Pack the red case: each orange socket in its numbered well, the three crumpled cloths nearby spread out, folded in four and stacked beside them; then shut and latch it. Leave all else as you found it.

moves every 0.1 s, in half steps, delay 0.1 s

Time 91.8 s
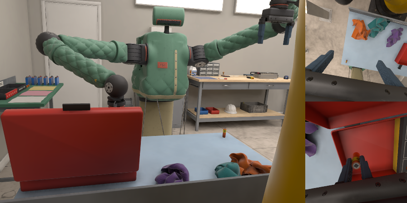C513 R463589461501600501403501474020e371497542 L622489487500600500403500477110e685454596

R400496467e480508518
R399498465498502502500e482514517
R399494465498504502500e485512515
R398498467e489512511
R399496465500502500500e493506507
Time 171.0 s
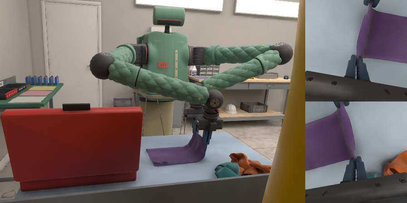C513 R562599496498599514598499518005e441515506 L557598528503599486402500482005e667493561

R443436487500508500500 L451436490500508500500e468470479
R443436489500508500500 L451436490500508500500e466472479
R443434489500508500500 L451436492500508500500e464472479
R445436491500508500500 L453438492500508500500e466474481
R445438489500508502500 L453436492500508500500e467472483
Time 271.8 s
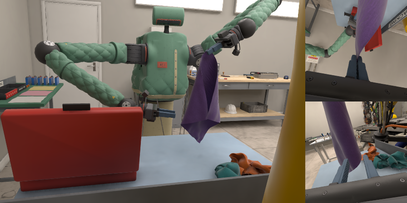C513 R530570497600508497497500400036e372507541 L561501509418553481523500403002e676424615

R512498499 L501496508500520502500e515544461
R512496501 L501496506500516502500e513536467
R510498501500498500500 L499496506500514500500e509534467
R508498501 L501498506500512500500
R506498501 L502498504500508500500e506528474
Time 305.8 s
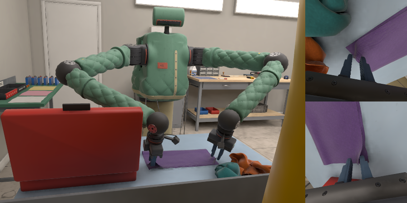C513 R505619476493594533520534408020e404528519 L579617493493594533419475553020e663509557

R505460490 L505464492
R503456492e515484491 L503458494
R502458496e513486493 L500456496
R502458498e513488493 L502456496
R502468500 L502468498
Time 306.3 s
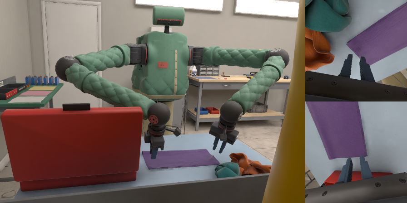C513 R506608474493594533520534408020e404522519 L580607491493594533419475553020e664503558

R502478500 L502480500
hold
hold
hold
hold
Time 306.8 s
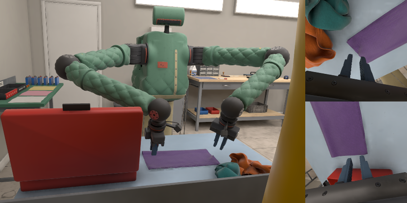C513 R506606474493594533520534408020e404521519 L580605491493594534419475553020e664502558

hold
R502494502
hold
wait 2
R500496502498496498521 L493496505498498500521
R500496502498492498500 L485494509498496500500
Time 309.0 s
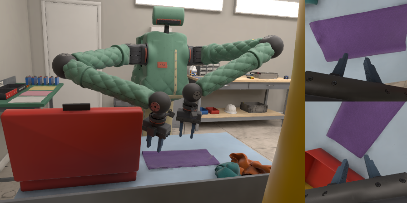C513 R506603475495598520590513459041e399520521 L540599506497600506401496513041e646487548

R500504504497468492500 L435508508490484495500
R498510504497468492500 L429514504490484495500e423512463
R498512502497468490500 L428518502490482497500e421512465
R498512502497468490500 L426520500490482497500e419516467
R500514504497470492500 L426520501490484495500e414520468
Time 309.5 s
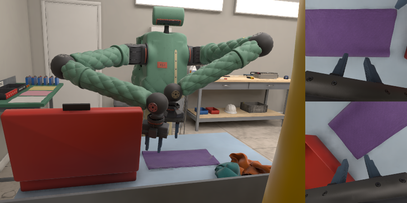C513 R505605475498599517599505485041e397522523 L522603507501600498400501498041e626487540

R497512506497470492500 L428518500488484495500e410524470
R498512504499468490500 L428518500488484495500e412522474
R500510504499470492500 L434518500490484497500e418526479
R500510504497474494500 L440516501492486497500e427524484
R500506502497482494500 L458508502494490497500
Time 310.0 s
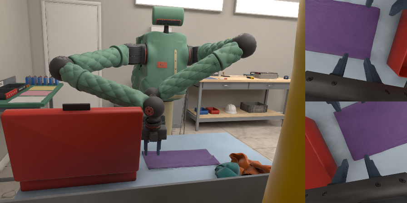C513 R505610475501599515599497514041e395524524 L503609506506599489402504482041e604490534

R500504502498490496500 L474504504
R502500504500496500500 L490500503498498500500
R504496504500498500500
R502496502
hold
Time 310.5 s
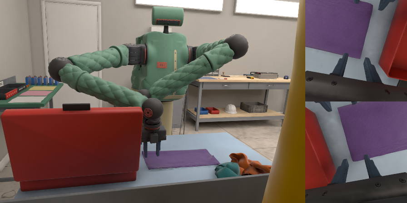C513 R504611475503599514598494521041e394525524 L498610506508599488402505479041e600491533

hold
hold
R502500502 L502502502
R502506502 L502508502
R502516502 L502518500
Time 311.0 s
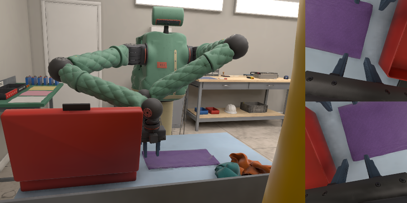C513 R504612475503599514598494521041e394525524 L497612506508599488402505479041e600491533

R502526502 L502526500
R504532502 L504532502
R504534502500500502500 L504534502
R502532500 L502534502
R502526500500500500500 L502528500
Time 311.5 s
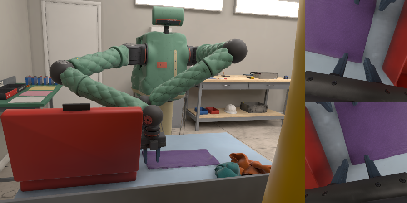C513 R505620475502599515598495521041e396529524 L498620506508599488402505479041e598498532

R502518502 L502520502
R502510504 L502510504
R502502502 L500502504
hold
hold
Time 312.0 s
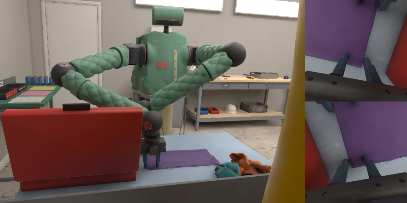C513 R505624475502599514598495521041e397531524 L498624505508599487402505479040e598500532

R502500502500500500460 L502502502500500500460
hold
hold
hold
hold
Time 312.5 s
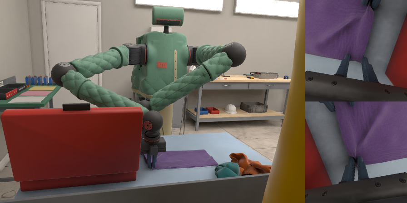C513 R505624475502599514598495521003e397531524 L498624505508599487402505478011e598500532

hold
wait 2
R500498502 L500496504
R498492502 L498490502
R496482498496500500500 L496480502498500500500
R496470496494500499500 L494470499496500500500
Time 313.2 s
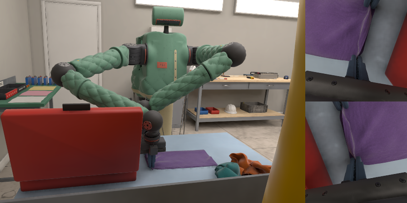C513 R504622474502599514598495521003e396530524 L498622505508599487402505478002e598499532

R496460498494500499500e498480498 L494460499496502500500
R492456495492500499500e496482500 L492456497496502500500
R491456491492500499500e492488503 L490456495496500500500
R487460491492500497500e490490505 L487458493494500497500
R483458488492500497500 L483458490494500497500
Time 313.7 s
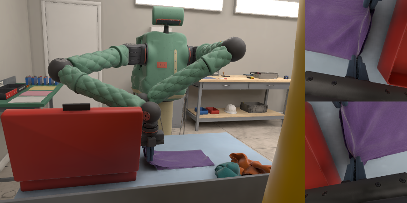C513 R501612472504600507598495521003e392524526 L495612503509598482402505479002e596491532

R477458486492500499500 L477458488494500499500
R475460486490500499500 L475460488492500499500
R475460486490500497500 L475460488492500499500
R477462486492500497500 L477464490494500499500
R481466488492500499500 L479468490494500497500e470492499
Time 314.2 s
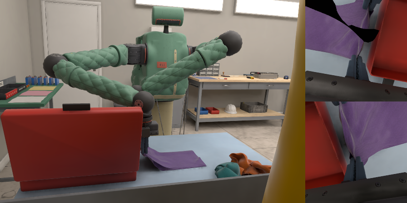C513 R495602468506600499598495521003e385520530 L488602499510597476402505479002e591485533

R487478493 L487476493e474496500
R490484495496500500500 L490482497498500500500
hold
hold
hold
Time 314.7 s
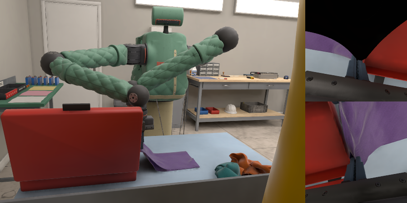C513 R492599466506600497598495521003e382519532 L485599497511596475402505479002e588483533

hold
hold
hold
R496496500 L494496501498500502500
R486494497500500502500 L486494499
R474492494497500506500 L474492496497500506500
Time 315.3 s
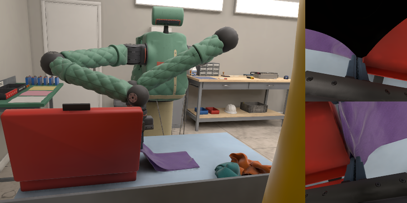C513 R490599466505600497598496521003e382518532 L483598497510596474402504479002e586483533

R463492491495500508500 L462492493497500508500
R453490488495500510500 L455492490497500508500
R447488487497500510500e487490509 L449490488497500510500
R447488487497500510500e491492507 L445488487497500512500
R447488485495500510500e491494507 L445488487495500512500
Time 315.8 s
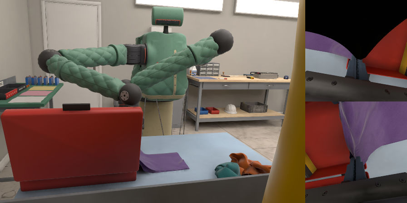C513 R476597462497600493598505521003e377516536 L469597493501596472402495479002e580486533

R447490487495500512500 L447488487495500512500
R445492487497500512500 L445492487495500512500
R449486485497500510500 L447488487495500512500
R449490487497500510500 L449490489497500512500
R451492490495500512500 L451492492497500512500
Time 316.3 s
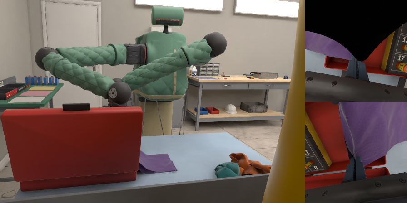C513 R463595458488599491597513521003e372514540 L456595489493595469403486479002e573490532

R455494492495500512500 L455494492497500512500
R457496492497500512500 L457496492497500512500
R459498492497500512500 L457496492497500512500
R459496492497500512500e500498500 L456496494497500512500
R457496492497500512500e498494502 L456494494497500510500
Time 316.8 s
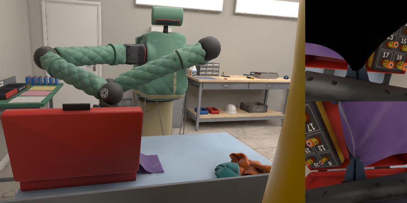C513 R450595455478597488595524521003e369513543 L444595486484593467405476479002e567495532

R457494492497500510500 L456494494497500512500
R458494494497500510500 L458496494497500512500
R462492493497500512500 L462494495497500512500
R464492493497500512500 L462490495497500512500
R466488495497500514500 L466488497497500514500
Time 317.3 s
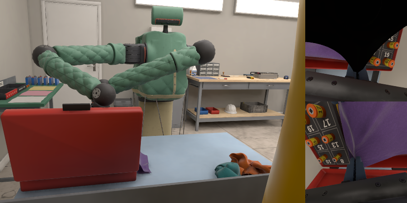C513 R439594453469594486592533520003e367511545 L432594484475590465408467480002e562499533

R470486497497500514500 L468486497497500514500
R472484496497500512500 L470484497495500514500
R472484498497500512500 L472484498497500512500
R470484497497500514500 L472484498497500512500
R472484498497500514500 L472484500497500514500
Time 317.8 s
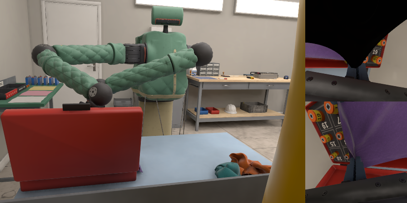C513 R430591451457589484587545519003e366510547 L423591482464585462413455481002e559502533

R474484496497500512500 L476484500497500512500
R478486498497500510500 L478486500497502510500
R484488499497500508500e507496493 L484488501497500508500
R492492499 L492492501499500506500
R498494502500500502500 L498492504
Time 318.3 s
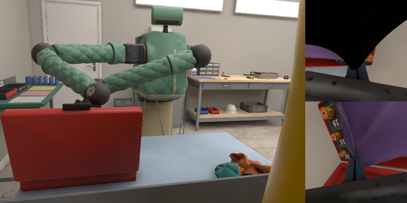C513 R425589450452586482584551518003e365508547 L418589481458582461416449482002e559504533

R502496502
L502496504
hold
hold
hold
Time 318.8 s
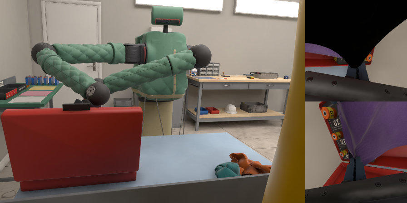C513 R425589450451586482584551518003e365508547 L418589481458582461416448482002e559504533

hold
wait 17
R500492502500500502500 L500494504498500502500
R498488502500500504500 L498490502
R494484501497500506500 L494484501500500504500
R490480499497500506500 L490480501499500508500
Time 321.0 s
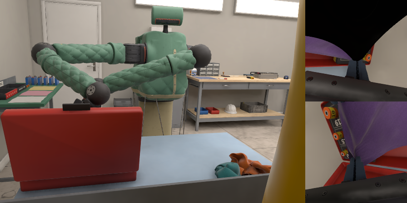C513 R424588450450584482583553518003e365508547 L417588481457581460417447482002e558504533

R488478499497500506500 L490480501499500508500
R490478499497500508500 L490480501499500508500
R494484501 L494484501
R496488502500498504500 L496488504498500504500
R498492502 L498492504
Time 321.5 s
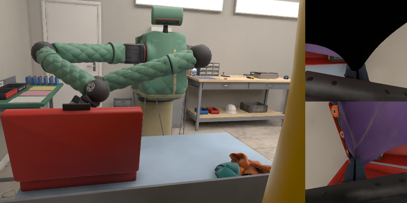C513 R421584450446582481580557518003e365507548 L414584480453578460420443483002e559504533

hold
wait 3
L504496504
L503494506
R504496500
hold
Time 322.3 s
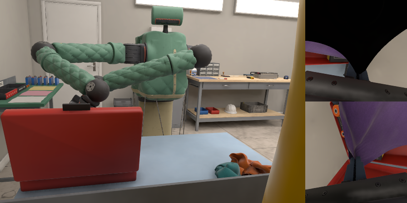C513 R421584449446582481580557518003e365507548 L414584481452578459420442483002e559504533

R502494502
hold
hold
R506500503 L506500505
R510504503 L511504507500500498500
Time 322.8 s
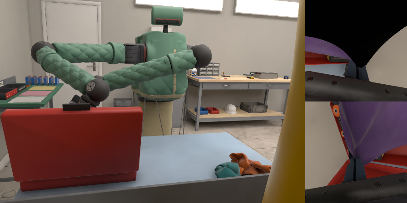C513 R422584450446582481580557518003e365507547 L415584481453578459420443483002e559504533

R518512506500500498500 L517512508502500496500
R523518508500500496500 L523518508502500496500
R527522508501500494500 L529522509502500496500
R529524509501502494500 L533524511501500494500e502516498
R533524511501500494500e516504483 L533526513503500494500e502512500
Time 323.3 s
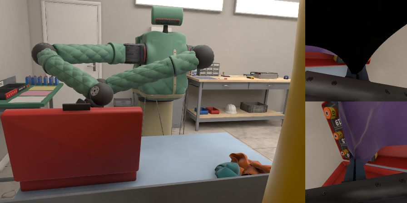C513 R428590451449584482583554517003e367509545 L422590482456581461417447482002e563504532

R535522511501500494500e520514480 L535524513503500494500e502516498
R537518511503500492500e518520483 L539520513503500492500e506518499
R541514512503500492500 L541512512503500492500e510508499
R543514512501500492500e522512480 L543514512503502492500
R545514512501500490500 L545514514505502490500e514512499
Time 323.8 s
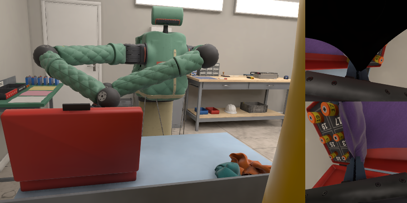C513 R439596454455588483586547518003e370512542 L432596485462585463414453482002e568503532

R547508510501500490500e524508478 L547508514503500492500
R545520514503500492500e526512476 L547520516503500492500
R547512512501500494500 L545512512503500492500
R547520514501500494500 L545522514503500494500
R545518510501500494500 L545518512502500496500
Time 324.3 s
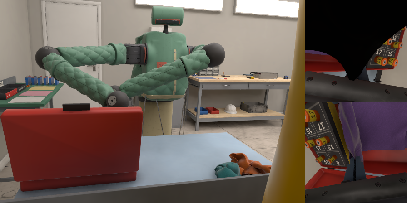C513 R450601456461591484589542519003e375514538 L443601487467588465411459481002e575501531

R543518510501500494500 L545520512503500494500
R541520512500500496500 L541522514
R535520509500498496500 L535522511502500496500
R533522509500500496500 L533522511502502496500
R531522509500500496500 L531522511502502496500
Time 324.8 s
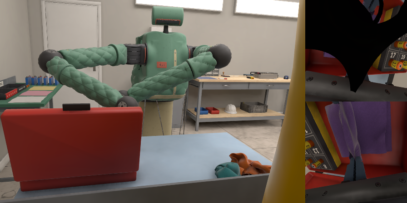C513 R460607458464592485591538519003e380517534 L454608489470589467409463480002e582503531

R529522509500500496500 L527522510502500496500
R524520506500500496500 L525520508
R520520506e519510486 L521520508500500498500
R518520506500500498500 L517518508500500498500
R516516505 L515516507
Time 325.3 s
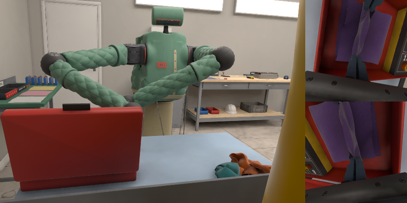C513 R466614460467593486591535519003e383520531 L460614491472590468409465480002e585506531

R514514505 L514514505500500498500
R510510503 L510512505
R506506503500500498500 L508506505
R504500502
hold
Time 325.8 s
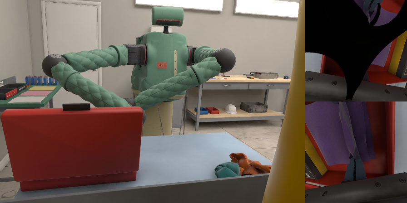C513 R468617460468594486592534519003e385522530 L462617491473591468408466480002e586507531

hold
L502498504
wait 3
R504498502 L504496504
R506498505 L506496505
R510496505498498500500 L508496505
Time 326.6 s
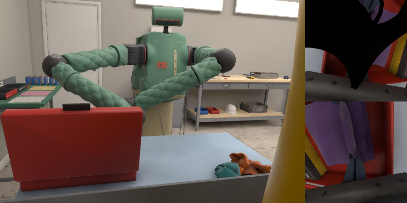C513 R469617460468594486592534519003e385522530 L462617491473591468408466480002e587507531

R512496505 L510496505
R512496505 L510496505
R508496505 L508496505
hold
hold
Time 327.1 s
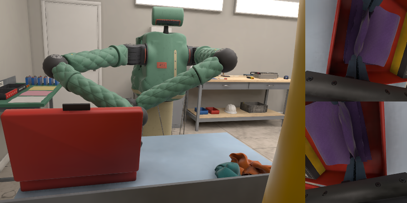C513 R470617461468594485592535520003e386522530 L464617492473591468408466480002e588507531

hold
hold
hold
R504496502500500500520 L502496504500500500519
hold
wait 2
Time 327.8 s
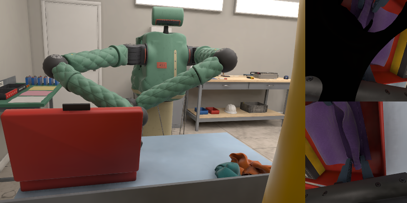C513 R471617461468594486592534520023e386522530 L464617492473591468408466480021e588507531

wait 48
R502494502 L502494504
R504490502 L504492504
R508486505 L507488507
R509482507 L509482509
R511478507 L511478511
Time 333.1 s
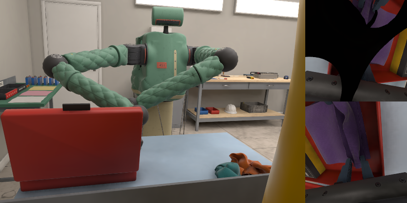C513 R472615461468594485592534520023e386521529 L465615493473591468408466480021e590505531

R511474507 L511476511
R511470507 L513472511
R511464509 L513468511
R513458511 L513460513e502478500
R515452513 L511454517e506470503
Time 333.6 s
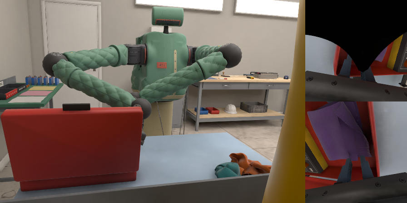C513 R475607463468594485592534520023e386518529 L468608495473591468408466480021e594499532

R515448513 L513448515e508476503
R513450515 L513450517500500498500
R513446511 L513448513
R511458513 L511462515
R507470509 L507470509
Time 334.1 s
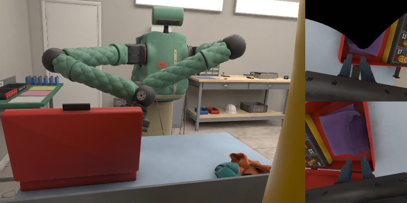C513 R478594466468594485592534520023e385514529 L471594499474591468408466480021e598490533

R506480505 L503480506
R504488504 L503490506
hold
R502496502
hold
hold
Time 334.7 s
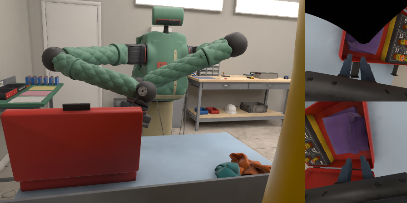C513 R478592466468594486592534520023e386513529 L471593499474591468408466480021e599488533

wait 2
L502498504502500502500
L501498506504498504500e498512498
L503498508506496505500e500510498
L503496512509494507500e502506500
Re508504495 L505498516513494509500e508508501
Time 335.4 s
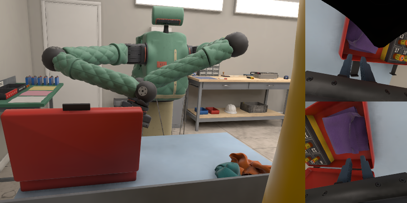C513 R478593466468594486592534520023e386513529 L472594501471592473410464474021e600488533

L506496519515492509500e512510501
L504494520517488512500e512514499
L504494522521486514500e514516499
L504490522523484516500e520508502
L506490525525482518500e520512502
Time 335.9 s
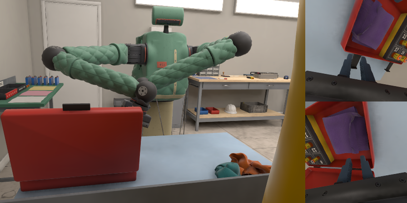C513 R478593466468594486592534520023e386512529 L473593506462591485420459456021e605487534

L504486524526480520500e524514502
L504480522530478523500e532510505
L502476520532474525500e532514505
L502470518532472525500e534516505
L503466512532470527500e536520505
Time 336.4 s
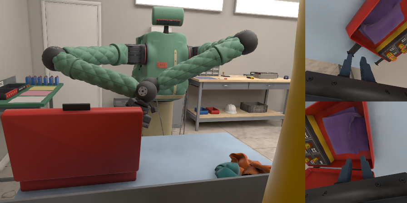C513 R478592466468594486592534520023e386512529 L473587511446584498440460431021e613484536

L503464508534466529500e541518508
L506458503538462529500e541524508
L507452495538460529500e543528508
L509450485537458531500e549526510
L514448475537454531500e551524513
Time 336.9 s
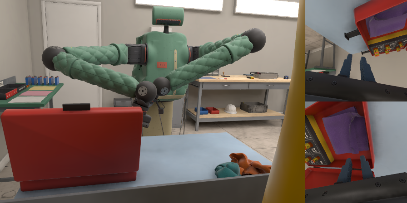C513 R478592466468594486592534520023e385512529 L474576509425566500480478405021e624482540

L521450468538452529500e551530513
L528450460540450530500e549532512
L536450451539448532500e551530515
L547454442539444532500
L556462439540442530500
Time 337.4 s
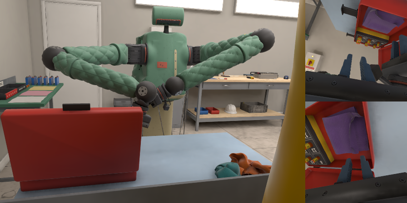C513 R478592466468594486592534520023e385513529 L483564496413546481529516406021e638482545

L566468436540440528500e545518518
L581472429540438528500e546518520
L595478422536436525500e546514522
L614486414530434521500e548516524
L630496411521438512500e552524527
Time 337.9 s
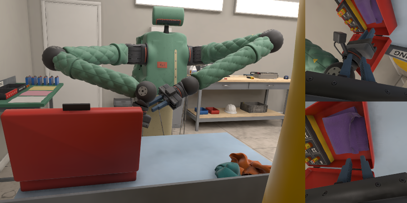C513 R478592466468594486592534520023e385513529 L507558475425538446566555449021e652482553

L642504414516442505500e550528526
L651514423516444501500e546528526
L656524439518446498500e546526528
L658532456521448494500e542524528
L653536473523452492500e540524528
